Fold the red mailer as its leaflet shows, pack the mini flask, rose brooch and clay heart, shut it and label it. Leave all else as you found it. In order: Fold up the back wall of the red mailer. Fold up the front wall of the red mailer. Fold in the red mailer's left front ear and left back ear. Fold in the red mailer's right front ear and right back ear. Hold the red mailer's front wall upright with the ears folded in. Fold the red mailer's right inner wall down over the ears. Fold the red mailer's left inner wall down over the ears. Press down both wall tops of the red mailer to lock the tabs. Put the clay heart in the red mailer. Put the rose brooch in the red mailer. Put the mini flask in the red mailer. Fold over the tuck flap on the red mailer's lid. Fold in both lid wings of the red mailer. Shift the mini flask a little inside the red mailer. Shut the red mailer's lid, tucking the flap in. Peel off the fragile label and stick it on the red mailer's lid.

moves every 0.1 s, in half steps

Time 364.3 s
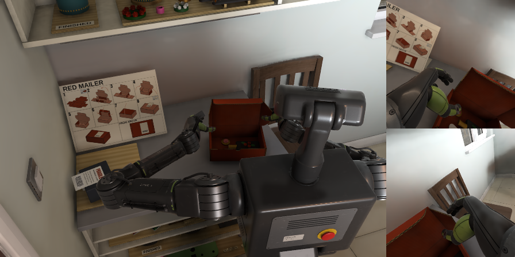C542 R570713507442550565574500567049t515514624i524577625m507579625r490542560l478540555e646717439 L506713494567550554563499422059t515490624i523416625m506416625r490460566l479461560e434691397

R519496458500480500500r500499505 L484498506500520500500
R521498459500478500500r500499505l501499504e562482471 L484498510499522502500
R521496468500474500500r500500502l500500502 L484498515502522501500
R523498480500468500500r500500502l500500501 L486498520500522500500
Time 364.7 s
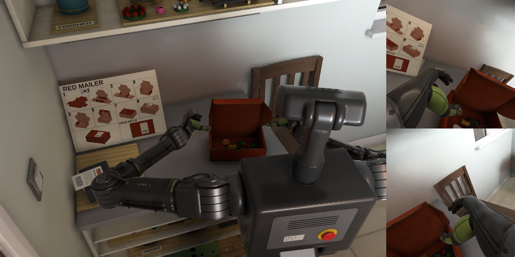C542 R574712499431550553561500579060t515509625i524584625m507584626r490540565l479539559e659713433 L502713497575550542549500413059t515490624i523416625m506416625r490460566l479461560e432686394

R521498503500464500500 L489498524500522500500
R520498524500464500500 L491496524500522500500
R518498533500466500500 L493498521500520500500
R516498532500468500500 L494498517500518500500
